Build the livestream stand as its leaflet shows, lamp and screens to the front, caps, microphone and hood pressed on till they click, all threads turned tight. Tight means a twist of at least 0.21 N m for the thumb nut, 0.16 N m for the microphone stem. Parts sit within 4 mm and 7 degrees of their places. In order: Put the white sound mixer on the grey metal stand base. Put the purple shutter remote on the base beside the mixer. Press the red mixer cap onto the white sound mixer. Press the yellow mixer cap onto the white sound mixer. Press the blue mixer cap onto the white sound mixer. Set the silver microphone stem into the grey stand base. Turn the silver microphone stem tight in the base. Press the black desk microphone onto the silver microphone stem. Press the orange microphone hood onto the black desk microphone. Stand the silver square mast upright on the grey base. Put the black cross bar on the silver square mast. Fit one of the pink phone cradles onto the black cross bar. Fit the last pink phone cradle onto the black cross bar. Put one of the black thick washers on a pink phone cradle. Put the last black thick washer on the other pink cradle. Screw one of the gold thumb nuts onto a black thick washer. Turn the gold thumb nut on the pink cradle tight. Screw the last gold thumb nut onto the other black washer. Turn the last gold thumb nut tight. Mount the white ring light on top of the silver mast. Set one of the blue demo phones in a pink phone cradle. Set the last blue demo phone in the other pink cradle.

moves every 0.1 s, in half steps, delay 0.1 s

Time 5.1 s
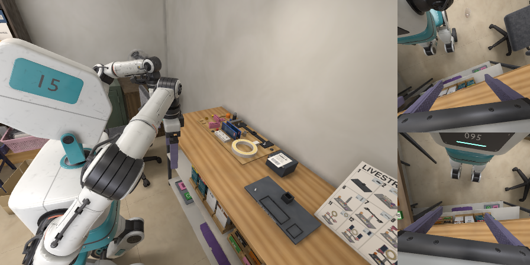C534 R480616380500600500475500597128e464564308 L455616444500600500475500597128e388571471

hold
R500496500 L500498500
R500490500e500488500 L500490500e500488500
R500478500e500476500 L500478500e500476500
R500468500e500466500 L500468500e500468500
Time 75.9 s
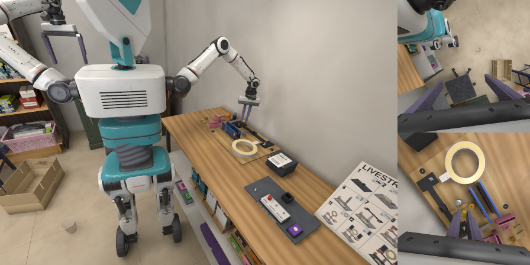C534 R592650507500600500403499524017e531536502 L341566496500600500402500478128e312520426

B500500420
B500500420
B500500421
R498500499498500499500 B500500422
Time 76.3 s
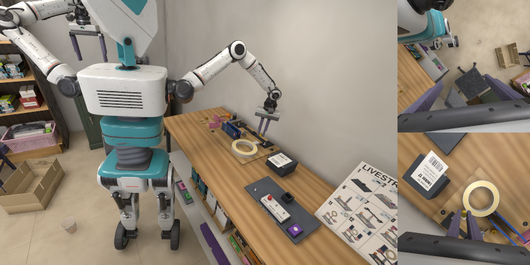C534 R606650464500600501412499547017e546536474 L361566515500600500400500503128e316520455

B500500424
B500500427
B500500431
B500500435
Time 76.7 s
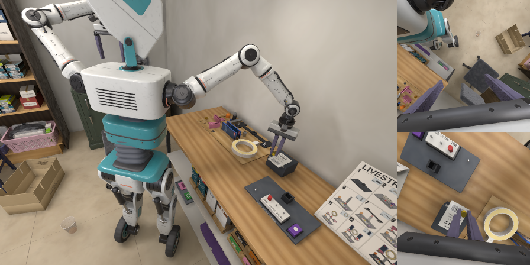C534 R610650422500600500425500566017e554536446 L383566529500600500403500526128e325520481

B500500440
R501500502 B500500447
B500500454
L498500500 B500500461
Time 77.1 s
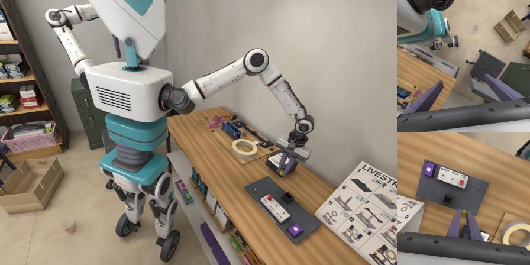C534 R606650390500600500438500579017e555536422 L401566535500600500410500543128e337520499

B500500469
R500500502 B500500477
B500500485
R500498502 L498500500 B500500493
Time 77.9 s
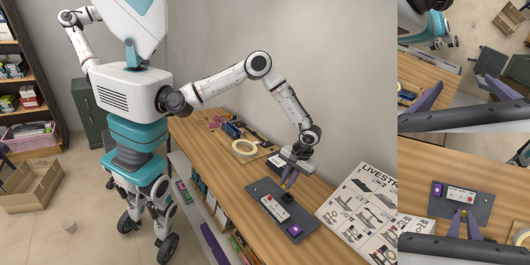C534 R601649373500600500446500584017e553536408 L411565537500600500414500551128e345520509

R493502487500504500500
R484504475500506500500
R479516464500508500500
R475532460500510500500
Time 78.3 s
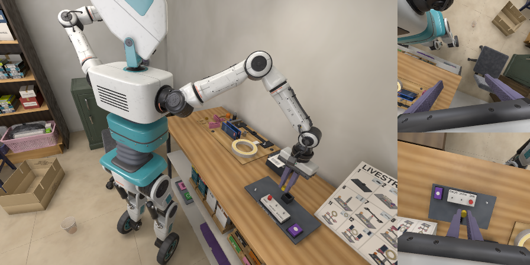C534 R599650370500600500449500586017e553536407 L411565537500600500414500551128e345520509

R480548468500510500500e515530485
R491554483e519536493
R496544494e515528493
R498528498
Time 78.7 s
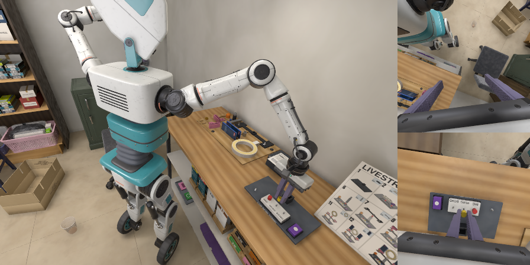C534 R596661364500600500454500589017e556541403 L411565537500600500414500551128e345520509

R498514500
hold
hold
hold
hold
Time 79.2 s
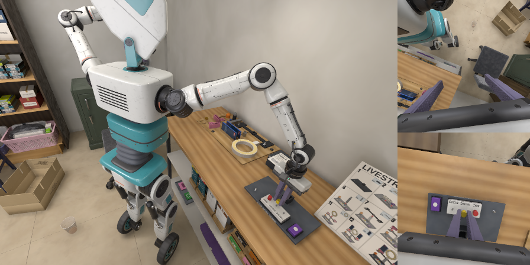C534 R595663364500600500454500589017e557543402 L411565537500600500414500551128e345520509

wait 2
R504506502
R504512502
R502516502
R502516500
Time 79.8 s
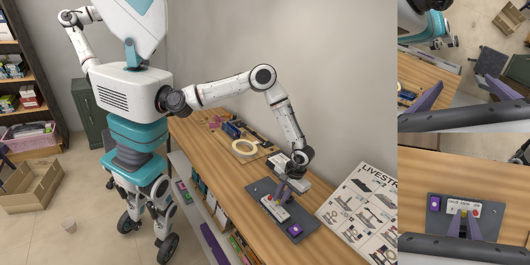C534 R596665364500600500453500589017e557544402 L411565537500600500414500551128e345520509

R500516500
R500514500
R500512500
R500510500
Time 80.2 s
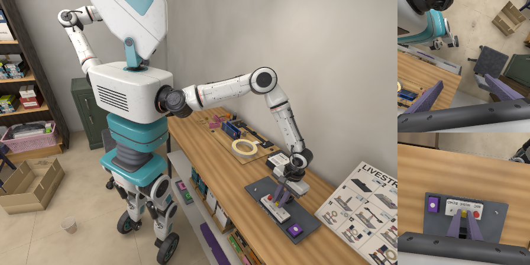C534 R596668364500600500453500589017e558547401 L411565537500600500414500551128e345520509

R500510500
R500510500
R500510500
R500514500
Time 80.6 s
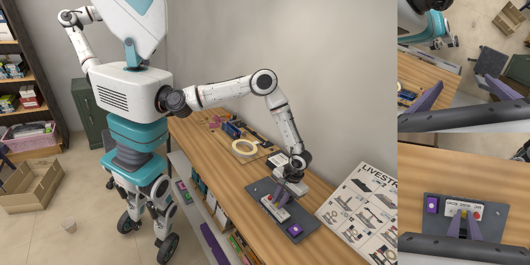C534 R596670364500600500453500588017e559548400 L411565537500600500414500551128e345520509

R500518500
R500522500
R500526500502502502500
R500530500
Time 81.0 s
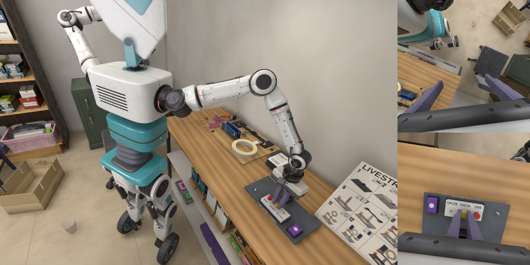C534 R596670364500600499453501588017e559548400 L411566537500600500414500551128e345520509

R500530500
R500530500
R500530500
hold
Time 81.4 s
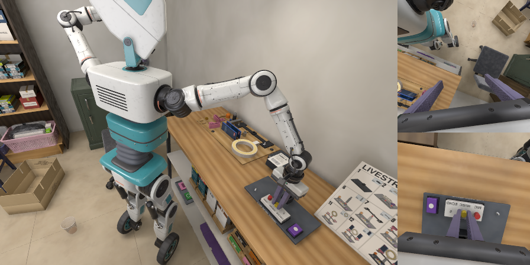C534 R596671364500600500454500589017e559549399 L410566537500600500414500551128e345520509

R500522500
R500514500
R500508500
R500502500
hold
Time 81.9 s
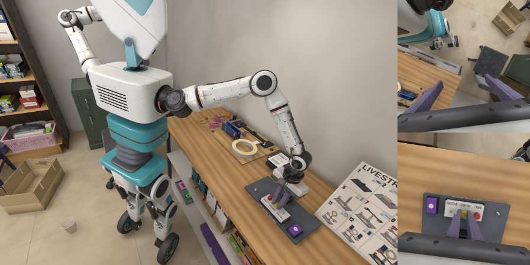C534 R596671364500600500454500589017e559549400 L411566537500600500414500551128e345520509

hold
hold
R500502500500500500510
hold
hold
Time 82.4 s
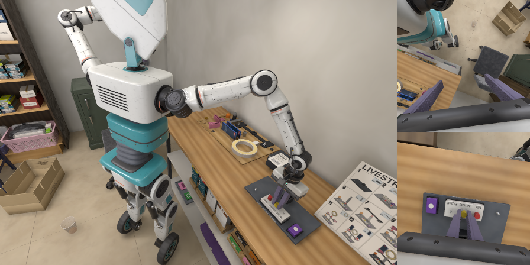C534 R596671364500600500454500589017e559548400 L411565537500600500414500551128e345520509

hold
R500490500
R500476500
R502458496500504500500
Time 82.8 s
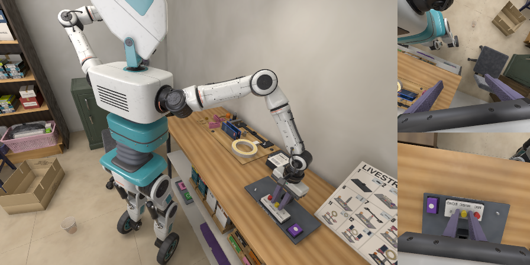C534 R596669364500600500454500589027e559548400 L411565537500600500414500551128e345520509

R505444486500512500500
R508446478500520500500
R510462471500528500500
R512476467500532500500
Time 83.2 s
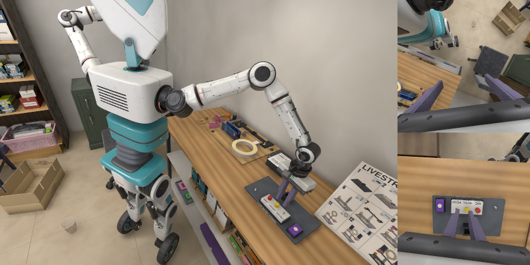C534 R597658361500600500465500594027e557543402 L411565537500600500414500551128e345520509

R511484465500532502500
R510488467500530500500
R510490469500528500500
R508492476500522500500
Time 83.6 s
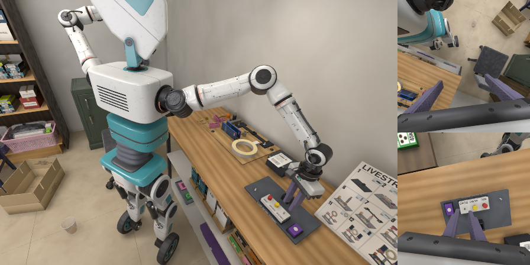C534 R600654353500600500488500599027e558545400 L411565537500600500414500551128e345520509

R505496482500514500500
R503498490500508500500
hold
hold
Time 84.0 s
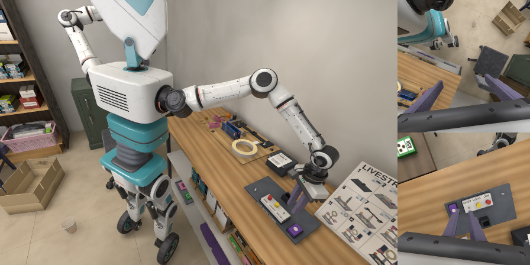C534 R601653350500600500498499600027e558548398 L411565537500600500414500551128e345520509

R500500500
hold
B500500502
B500500508
B500500516
B500500524
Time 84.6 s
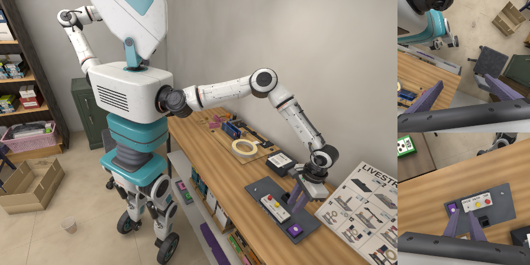C534 R602653352499600500497500600027e559548399 L410565537500600500414500550128e344520508

R500500502 L498500500 B500500532
B500500540
R502500502 B500500548
B500500554
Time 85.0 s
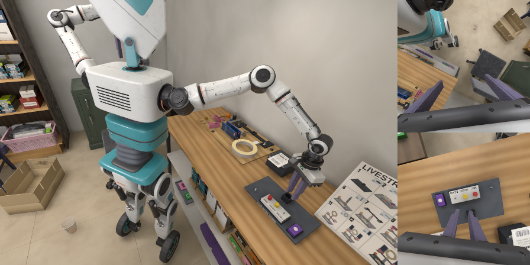C534 R608653369499600500487500599027e561548412 L400565534500600500409500542128e337520500

B500500560
L498500499 B500500565
R499500502 B500500569
B500500573
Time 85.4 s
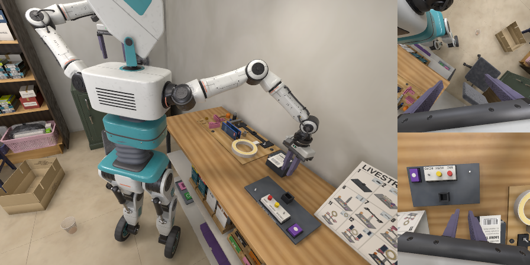C534 R616654403499600500469500595027e562548437 L381565527500600500403500524128e325520482

B500500576
B500500578
B500500579
B500500580
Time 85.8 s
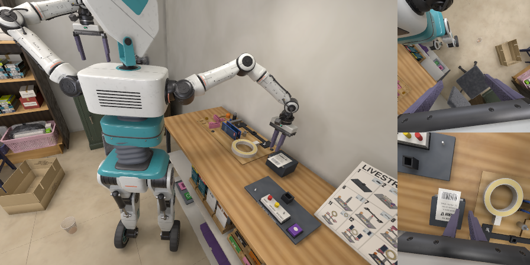C534 R617654448499600500448500585027e556548468 L359565513500600500400500501128e315520456

B500500579
B500500578
B500500575
B500500572
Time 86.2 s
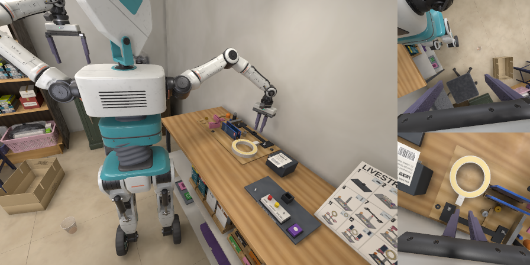C534 R606653494499600500428500570027e542548498 L340565494500600500403500476128e312520427

B500500568
B500500564
B500500558
B500500552
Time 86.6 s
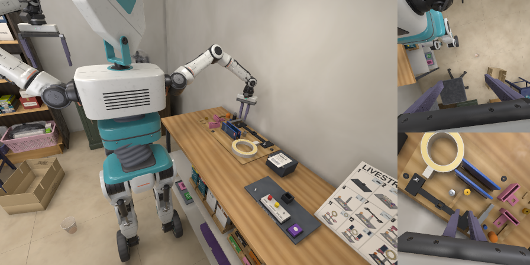C534 R588653531499600500415500553027e524548521 L328565473500600500410500456128e315520402

R502500499 B500500545
L501500502 B500500538
B500500530
R502500499 B500500522
